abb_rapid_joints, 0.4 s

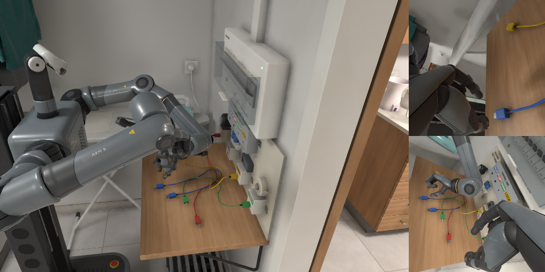R joints 107 110 -84 100 -50 79 140, 455 -301 334, 4 -7 -100, 58 81 -4, 18, tips 17 22 123, 26 70 125, 6 44 75, -13 40 67. L joints 105 24 -111 67 -42 111 -15, 426 2 78, -41 -14 -90, 52 -85 -11, 18, tips 16 -23 124, 26 -70 125, 6 -43 75, -13 -40 67. Torso joints 594. Base. Camera 420 -981 815, 15 85 -50, 99 -16 3
T_ROB_R: MoveAbsJ [106.5,109.7,-84.3,100.3,-49.7,78.8,140.4], vmax, fine, tool0;
T_ROB_R: g_MoveTo 18.2;
T_ROB_R: Set_thumb [16.8,22.3,123.4];
T_ROB_R: Set_index [25.6,70.0,124.7];
T_ROB_R: Set_middle [5.6,43.9,75.0];
T_ROB_R: Set_ring [-13.1,40.3,66.8];
T_ROB_L: MoveAbsJ [104.8,24.4,-111.3,67.1,-42.0,111.5,-14.7], vmax, fine, tool0;
T_ROB_L: g_MoveTo 17.9;
T_ROB_L: Set_thumb [16.5,-22.5,123.6];
T_ROB_L: Set_index [25.6,-70.3,125.0];
T_ROB_L: Set_middle [5.6,-43.5,74.7];
T_ROB_L: Set_ring [-13.1,-40.1,66.6];
Set_torso [593.7];
Set_base [0.0,0.0,0.0];

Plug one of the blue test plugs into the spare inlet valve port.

T_ROB_R: MoveAbsJ [106.5,109.7,-84.4,100.4,-49.7,78.7,140.3], vmax, fine, tool0;
T_ROB_R: g_MoveTo 18.3;
T_ROB_R: Set_thumb [16.1,22.6,123.3];
T_ROB_R: Set_index [25.4,70.3,124.8];
T_ROB_R: Set_middle [5.6,43.9,74.4];
T_ROB_R: Set_ring [-13.3,40.3,66.9];
T_ROB_L: MoveAbsJ [106.4,21.3,-114.3,67.1,-44.6,110.0,-22.3], vmax, fine, tool0;
T_ROB_L: g_MoveTo 18.0;
T_ROB_L: Set_thumb [16.5,-21.9,123.9];
T_ROB_L: Set_index [25.9,-70.5,125.0];
T_ROB_L: Set_middle [5.6,-43.4,74.0];
T_ROB_L: Set_ring [-13.2,-40.1,66.7];
Set_torso [594.9];
